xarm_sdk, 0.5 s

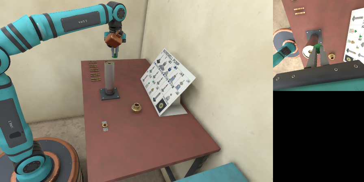R 500 365 276, 0 1 -100, 93 37 0, 11. Camera 559 -475 624, 9 81 -58, 99 -4 11
arm.set_servo_cartesian([499.5, 365.0, 276.0, 179.9, -0.4, 111.7])
arm.set_gripper_position(83)

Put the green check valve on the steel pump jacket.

arm.set_servo_cartesian([472.8, 332.4, 273.5, 180.0, 0.0, 116.1])
arm.set_gripper_position(59)
